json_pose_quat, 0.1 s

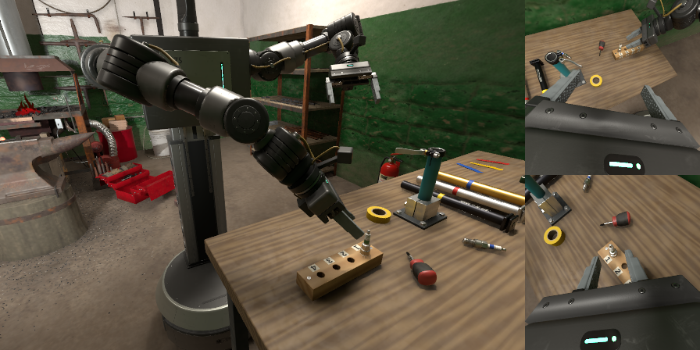R 686 160 104, 30 63 -71, 91 -42 1, 44. L 447 356 307, 68 -32 -66, -49 -87 -9, 110. Camera 1005 -179 396, -84 38 -39, 42 91 -1
{"right": {"position": [0.686, 0.160, 0.104], "rotation": [0.200, -0.780, -0.498, -0.322], "gripper": 0.044}, "left": {"position": [0.447, 0.356, 0.307], "rotation": [0.066, 0.877, -0.249, 0.406], "gripper": 0.110}}

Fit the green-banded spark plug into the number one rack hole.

{"right": {"position": [0.675, 0.140, 0.149], "rotation": [0.201, -0.780, -0.499, -0.319]}}
